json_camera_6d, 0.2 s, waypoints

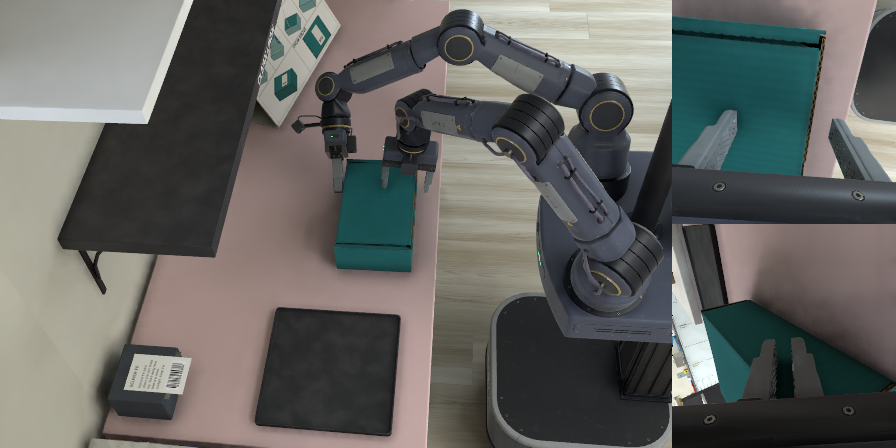R 6 -83 1790, 4 100 -5, 6 5 100, 12. L 152 -88 1738, -3 61 79, 99 11 -5, 80. Base. Camera 1412, -7 -62 -78
{"right": {"position": [0.006, -0.083, 1.790], "rotation": [-0.997, 0.048, 0.062, 0.064, 0.052, 0.997], "gripper": 0.012}, "left": {"position": [0.152, -0.088, 1.738], "rotation": [0.117, -0.787, 0.605, 0.993, 0.112, -0.046], "gripper": 0.080}, "base": [0.000, 0.000, 0.000]}

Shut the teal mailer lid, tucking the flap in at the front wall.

{"right": {"position": [0.006, -0.083, 1.790], "rotation": [-0.997, 0.048, 0.062, 0.064, 0.052, 0.997], "gripper": 0.012}, "left": {"position": [0.154, -0.083, 1.744], "rotation": [0.117, -0.788, 0.605, 0.993, 0.079, -0.090], "gripper": 0.080}, "base": [0.000, 0.000, 0.000]}
